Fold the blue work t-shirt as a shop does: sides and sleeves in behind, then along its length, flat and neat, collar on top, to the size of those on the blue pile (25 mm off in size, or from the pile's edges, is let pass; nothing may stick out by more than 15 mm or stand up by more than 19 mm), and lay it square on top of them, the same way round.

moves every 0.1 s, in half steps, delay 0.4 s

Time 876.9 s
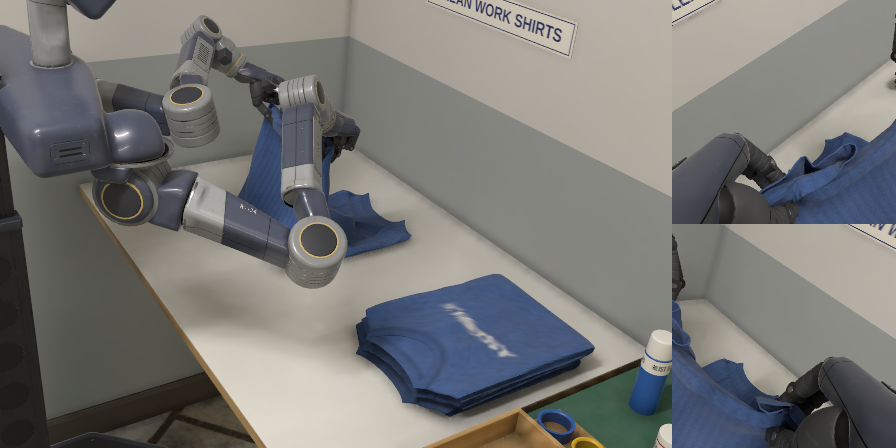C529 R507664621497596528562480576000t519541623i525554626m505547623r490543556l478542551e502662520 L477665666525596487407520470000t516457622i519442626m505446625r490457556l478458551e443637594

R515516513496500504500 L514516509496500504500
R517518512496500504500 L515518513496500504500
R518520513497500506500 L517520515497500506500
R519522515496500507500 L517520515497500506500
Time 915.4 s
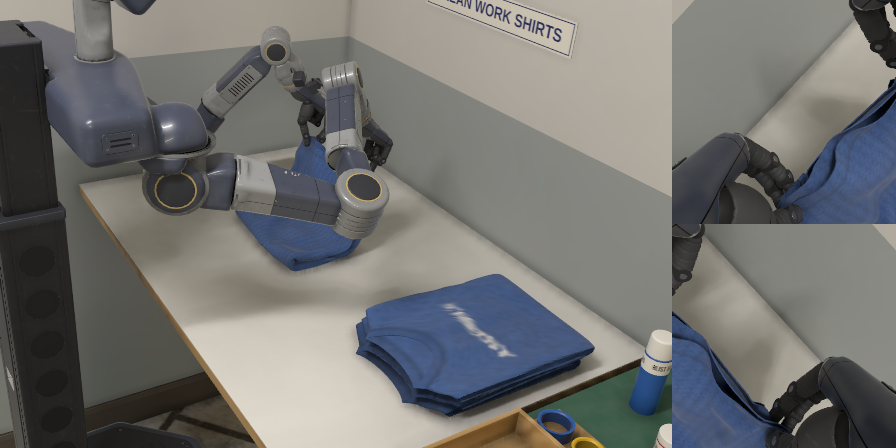C529 R524679636491599491571512569001t516537624i524554626m506553626r490543556l478542551e519654550 L496679676488599496407488466002t517462624i523442625m507446624r490457556l478458551e427682678

R470464479501500499500 L468464481500500497500e486466529
R468464481501500499500 L470464479501500499500e483458535
R468464481503500497500e503476494 L470464479500500497500e479452536
R468464478e503462486 L470464479500500497500e479452533
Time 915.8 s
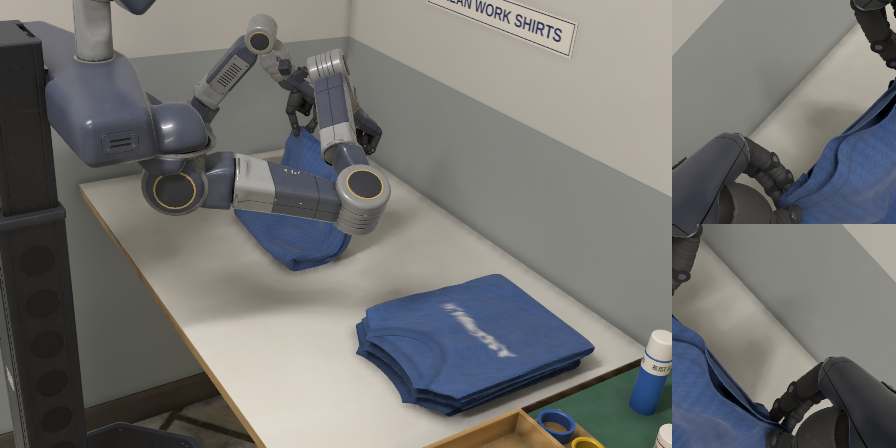C529 R518671631493600493571510569001t516537624i524554626m506553626r490543556l478542551e519651548 L490671671491600496407490465002t517462624i523442625m507446624r490457556l478458551e425678683

R468466478501500499500e501452480 L467464479500500497500e481454529
R468468478503500497500e499448479 L465466478502502496500e479454525
R465468478503500497500e496448476 L465466478502500496500e477456525
R464466476503500497500e495448477 L465468478500500497500e481454521
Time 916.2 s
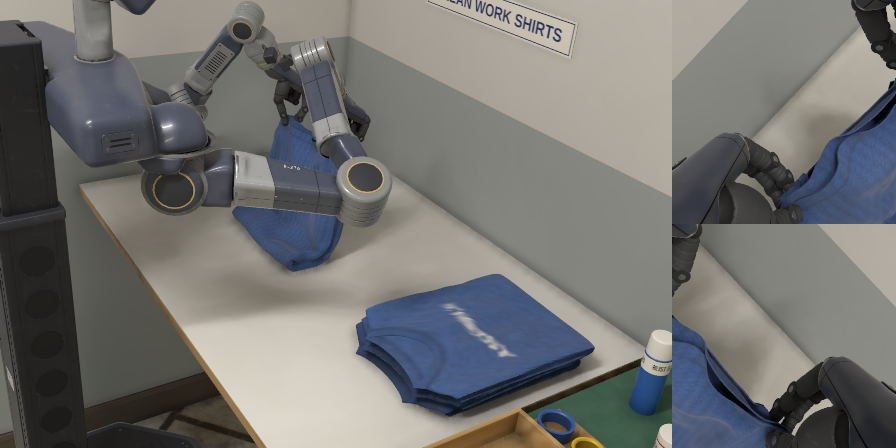C529 R511664627495600495572507569001t516537624i524554626m506553626r490543556l478542551e520647546 L484664667493600497407493465002t517462624i523442625m507446624r490457556l478458551e422669690

R465468478503500497500e493456481 L467470479500500497500e483458516
R470468479503500497500e492460486 L470468479502500496500e483456514
R475468482e492464488 L474466481502500496500e481454512
R478468485501500499500e496480501 L478466485500500497500e480452514
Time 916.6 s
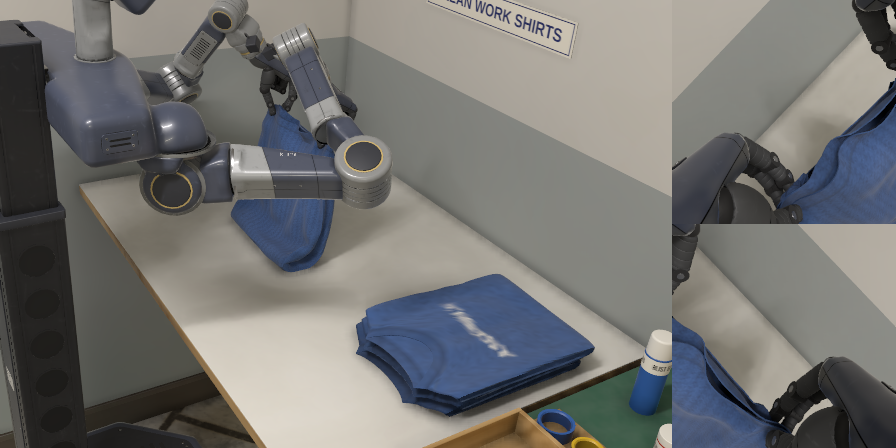C529 R504657623497600497572504569001t516537624i524554626m506553626r490543556l478542551e520636541 L477657663496600499406496465002t517461624i523442625m507446624r490457556l478458551e417659696

R482468487503500497500e498494510 L482466490500500497500e477452511
R486466491503500497500e500498514 L486466491500500497500e477450511
R487466493503500497500e501498516 L489466491500500497500e474452505
R489466494e501498518 L490466493502500496500e473452503
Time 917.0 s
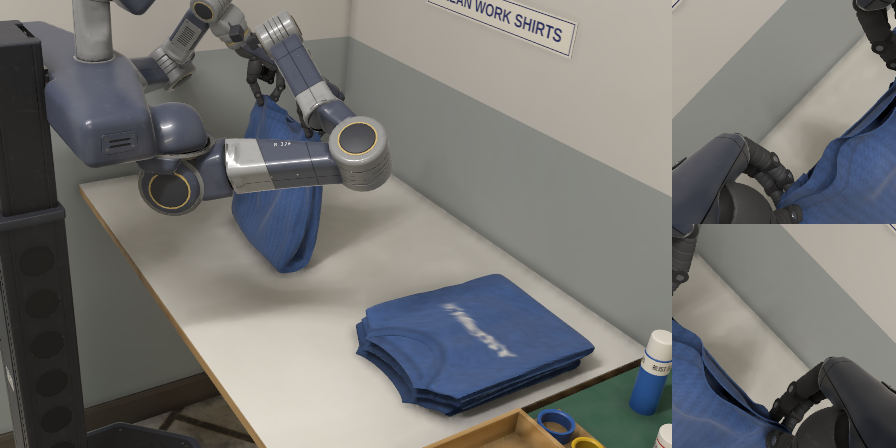C529 R499650619499600499572502569001t516537624i524554626m506553626r490543556l478542551e518627538 L471650658499600500406499465002t517461624i523442625m507446624r490457556l478458551e413649699

R490466493500500497500e499496517 L490466493e473452503
R492466494502500496500 L490466495500500497500e477458499
R493466496e498492513 L493466496e497478497
R496468496501500499500e498496516 L494468497500500497500e513492496
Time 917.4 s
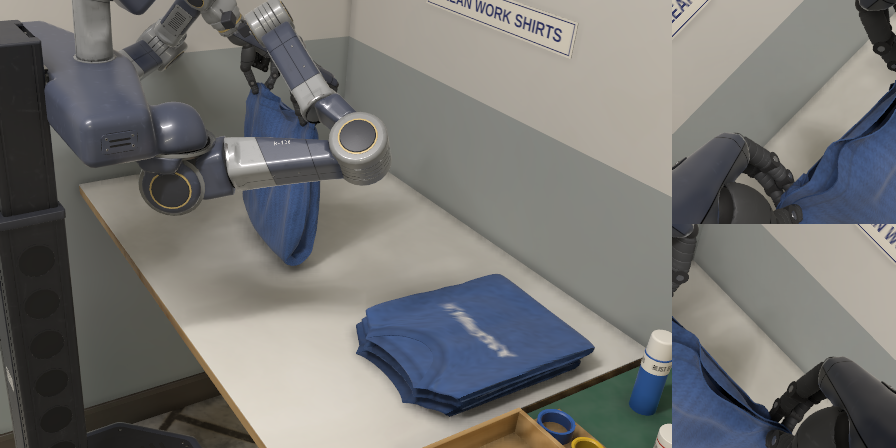C529 R496643617501600501572499569001t516537624i524554626m506553626r490543556l478542551e518625540 L468643657501600500406501465002t517461624i523442625m507446624r490457556l478458551e408637701

R497472497501500499500e500496514 L497472497e513496496
R497474497e500496514 L497474497500500497500e517496492
R496482496501500499500e500500511 L496480496e514500495
R496490498 L497490497501500499500e509500497
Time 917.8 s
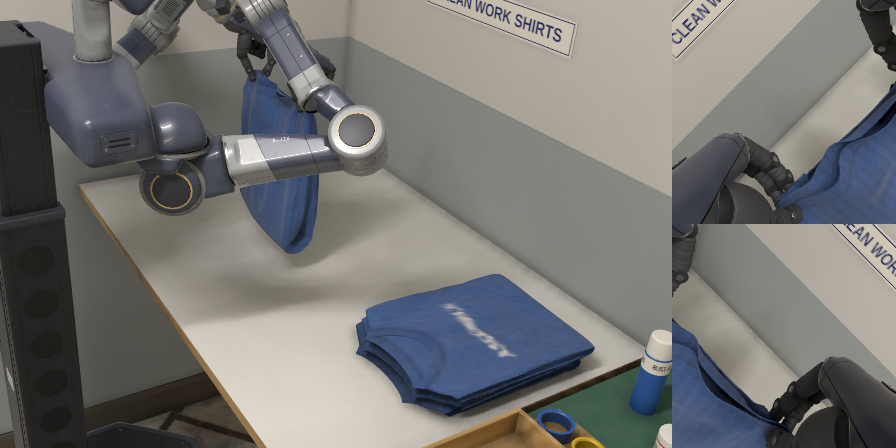C529 R494635616503600502572496569001t516537624i524554626m506553626r490543556l478542551e518623543 L467636656503600501406503465002t517461624i523442625m507446624r490457556l478458551e404629701

hold
hold
hold
hold
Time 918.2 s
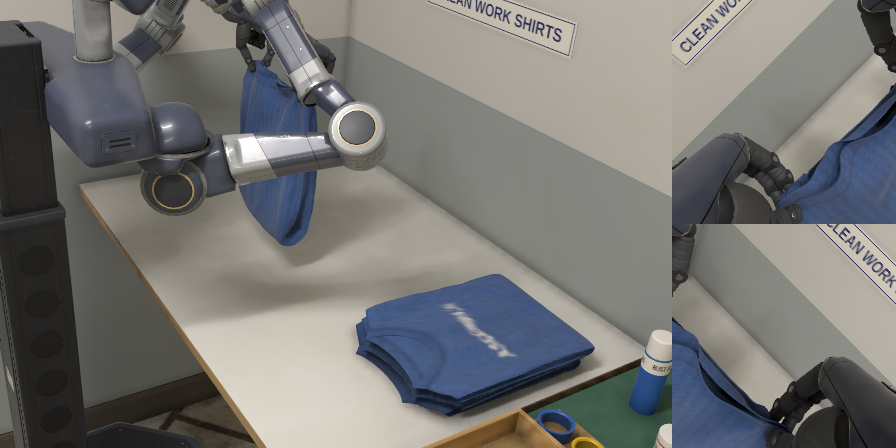C529 R494631616503600504572495569001t516537624i524554626m506553626r490543556l478542551e517623546 L467631656505600501406505465002t517461624i523442625m507446624r490457556l478458551e407628699

hold
R499500496
hold
hold
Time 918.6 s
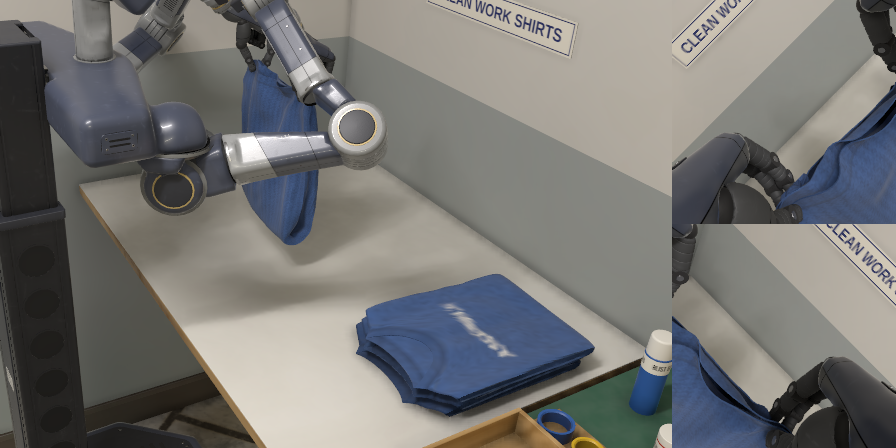C529 R494631616503600504572495569001t516537624i524554626m506553626r490543556l478542551e517623546 L467631656505600502406505465002t517461624i523442625m507446624r490457556l478458551e408628699

hold
hold
hold
hold
hold
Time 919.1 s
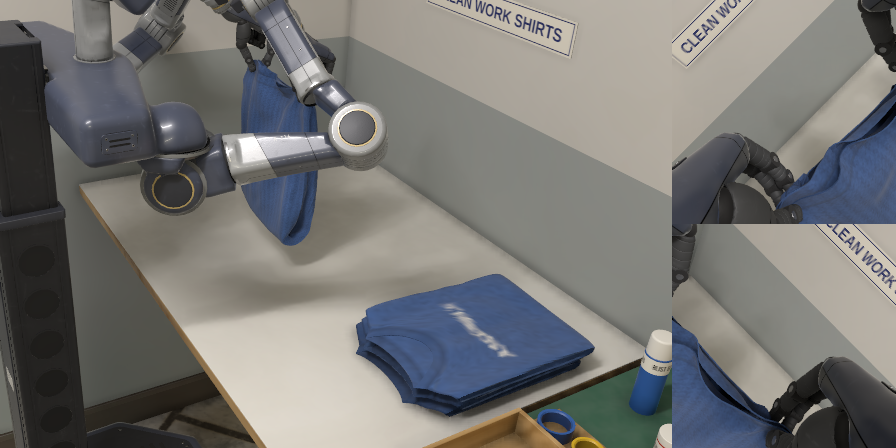C529 R494631616503600504572495569001t516537624i524554626m506553626r490543556l478542551e517623546 L467631656505600502406505465002t517461624i523442625m507446624r490457556l478458551e408628699

hold
R499498499
hold
R499500499
Re501500499 Le499500501
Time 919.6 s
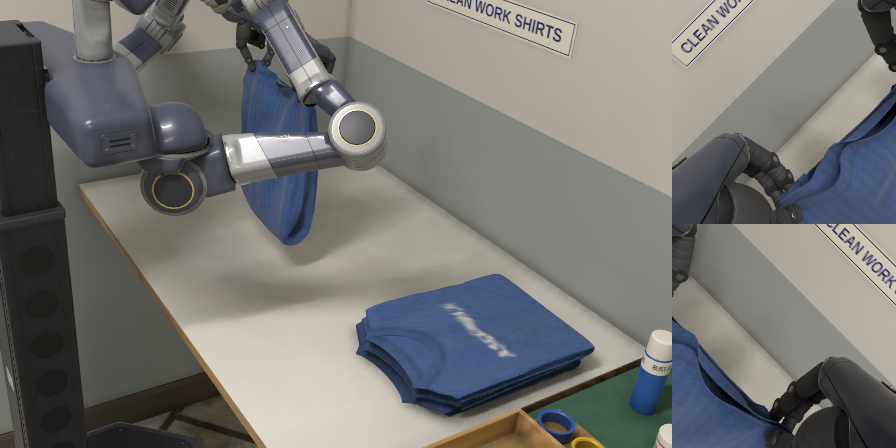C529 R494631616503600504572495569001t516537624i524554626m506553626r490543556l478542551e517623546 L467631656505600502406505465002t517461624i523442625m507446624r490457556l478458551e408628699

Re503498497 L499500499e497498503
Re504494496 Le496496504
Re506492495 Le496496507
Re506490495 Le494494505
Re506490495 Le494494505
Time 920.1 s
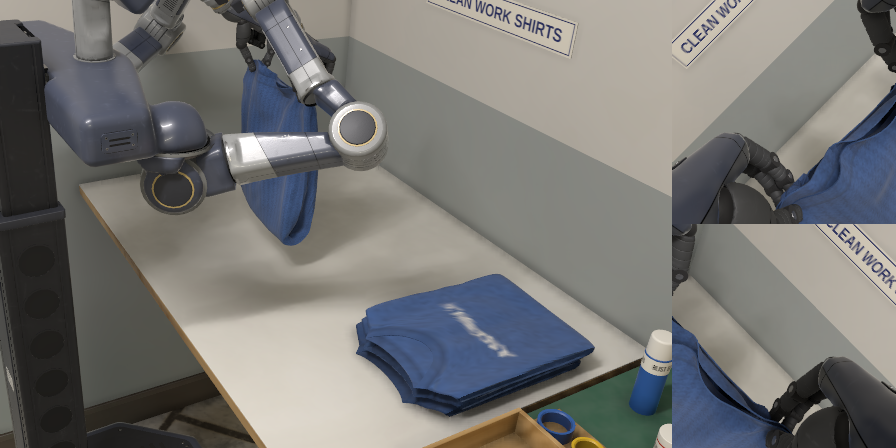C529 R494631616503600504572495569001t516537624i524554626m506553626r490543556l478542551e517623546 L467631656505600502406505465002t517461624i523442625m507446624r490457556l478458551e408628699

Re506490492 Le493492507
Re506488492 Le491490505
Re504488493 Le491492505
Re504488493 Le493492504
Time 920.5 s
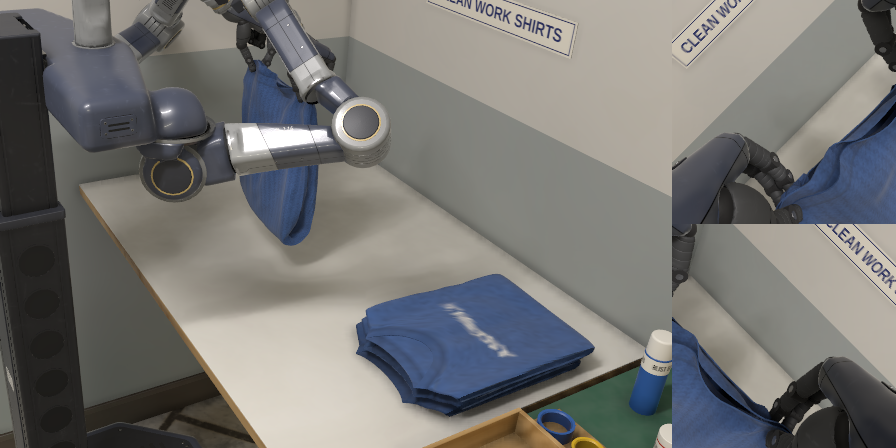C529 R494631616503600504572495569001t516537624i524554626m506553626r490543556l478542551e518621545 L467631656505600502406505465002t517461624i523442625m507446624r490457556l478458551e407626700

Re503486492 Le490490504
Re503486489 Le489488505
Re502490493 L497498497e491492503
Re502492496 Le496496501
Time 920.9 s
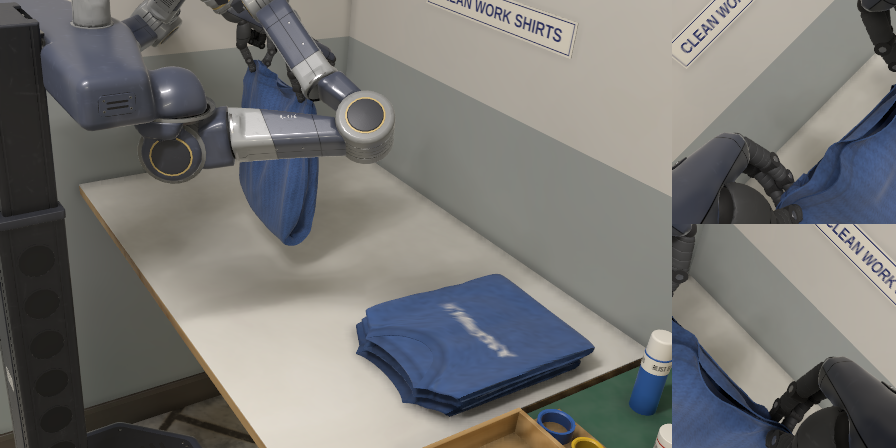C529 R494631616503600504572495570001t516537624i524554626m506553626r490543556l478542551e519618544 L467631656505600502406505465002t517461624i523442625m507446624r490457556l478458551e405624701

R499498499
L497496500
hold
L499496499
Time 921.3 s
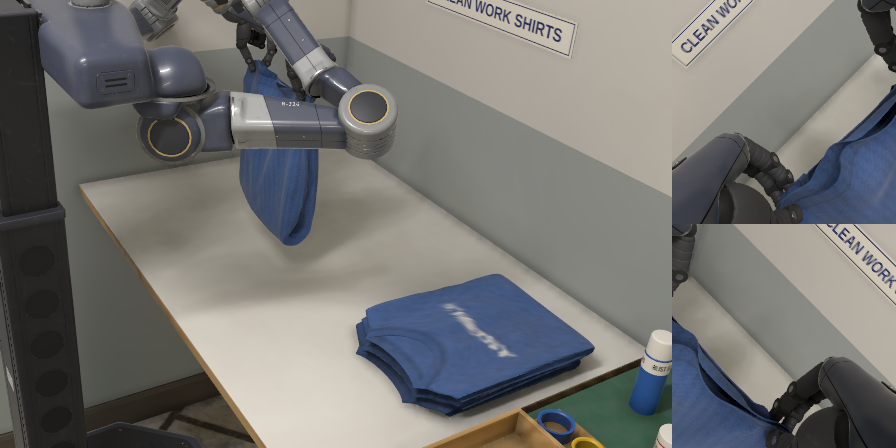C529 R494631616503600503572495569001t516537624i524554626m506553626r490543556l478542551e520615542 L467631656505600502406505465002t518461624i523442625m507446624r490457556l478458551e403621702

hold
hold
hold
B501500495
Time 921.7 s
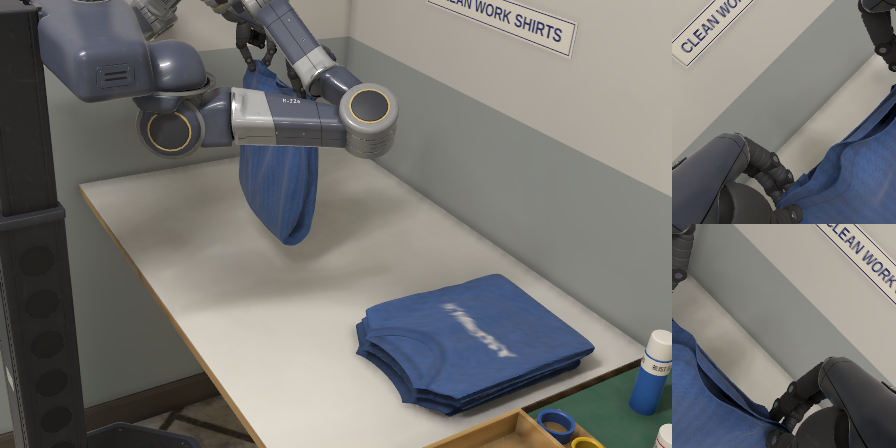C529 R495631616503600504572495569001t517537624i524554626m506553626r490543556l478542551e520614542 L467631656505600502406505465002t518461624i523442625m507446624r490457556l478458551e403621702

B504500482
B508500465
B511500450
L503500497 B512500441
B512500440
